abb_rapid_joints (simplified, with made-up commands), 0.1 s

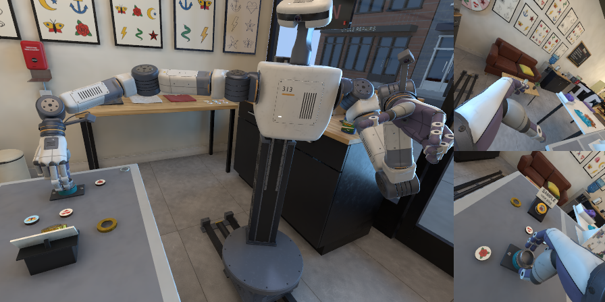R joints 76 92 -95 53 139 -65 -79, 387 -723 44, 0 0 -100, 90 43 0, 46, tips 15 16 124, 24 77 125, 6 78 126, -10 41 66, -22 39 60. L joints 42 17 -21 132 17 -85 101, 559 68 328, 52 -80 -29, -84 -53 -4, 96, tips 15 12 123, 21 -106 124, 4 -106 125, -13 -107 122, -28 -104 102. Torso joints 677. Base. Camera 969 -234 449, -91 -1 -41, -4 100 7
T_ROB_R: MoveAbsJ [76.4,92.1,-94.7,53.1,139.2,-64.6,-79.5], v10, fine, tool0;
T_ROB_R: g_MoveTo 46.4;
T_ROB_R: Set_thumb [14.6,16.0,124.3];
T_ROB_R: Set_index [24.2,77.1,125.4];
T_ROB_R: Set_middle [6.4,77.8,125.7];
T_ROB_R: Set_ring [-9.8,40.5,65.8];
T_ROB_R: Set_little [-21.6,38.7,59.7];
T_ROB_L: MoveAbsJ [42.0,16.9,-21.1,131.8,17.4,-84.6,100.5], v10, fine, tool0;
T_ROB_L: g_MoveTo 96.0;
T_ROB_L: Set_thumb [15.0,12.0,123.1];
T_ROB_L: Set_index [21.1,-105.6,124.2];
T_ROB_L: Set_middle [4.0,-106.2,125.3];
T_ROB_L: Set_ring [-12.6,-106.9,121.5];
T_ROB_L: Set_little [-28.2,-104.4,102.2];
Set_torso [677.2];
Set_base [0.0,0.0,0.0];

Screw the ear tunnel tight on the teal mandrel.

T_ROB_R: MoveAbsJ [75.8,82.4,-93.8,35.4,140.7,-83.1,-101.0], v800, fine, tool0;
T_ROB_R: g_MoveTo 46.5;
T_ROB_R: Set_thumb [14.7,15.5,124.4];
T_ROB_R: Set_index [24.2,77.2,125.4];
T_ROB_R: Set_middle [6.4,77.7,125.7];
T_ROB_R: Set_ring [-9.9,40.6,65.8];
T_ROB_R: Set_little [-21.4,38.6,59.7];
T_ROB_L: MoveAbsJ [41.9,16.9,-21.0,131.8,17.4,-84.5,100.5], v10, fine, tool0;
Set_base [0.1,0.1,0.0];
